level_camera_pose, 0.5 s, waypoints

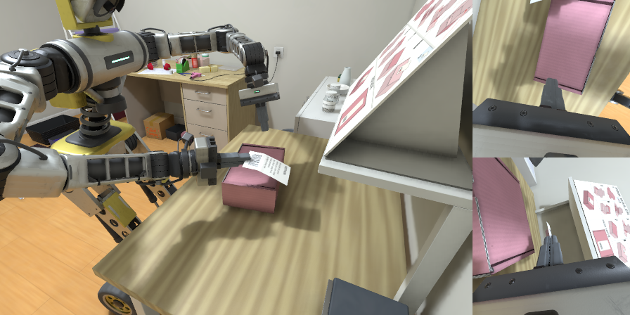R 18 326 525, 97 6 22, 7 -100 -5, 0. L 83 320 698, 18 93 -31, -94 26 22, 0. Base. Camera 473, -1 52 85, 100 1 0
R504581381597506522507400495000 L521580425518593469406526522000 B500500500

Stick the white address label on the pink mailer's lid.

R500582400596509526510401497000
